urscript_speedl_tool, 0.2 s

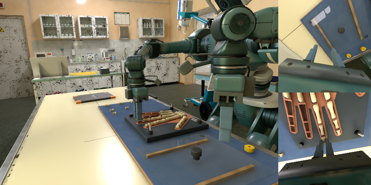R -15 244 697, 0 100 0, 38 0 -93, 9. L 174 165 362, -1 100 0, 41 0 91, 46. Base. Camera 1034, -1 21 98, 100 4 0

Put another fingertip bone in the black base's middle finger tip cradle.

speedl(in_tool([0.004, -0.003, 0.033, 0.00, 0.00, 0.00]), a=5) # right
rq_move(237) # right
speedl(in_tool([0.000, 0.000, 0.000, 0.00, 0.00, 0.00]), a=5) # left
rq_move(148) # left
set_base([0.000, 0.000, 0.00])
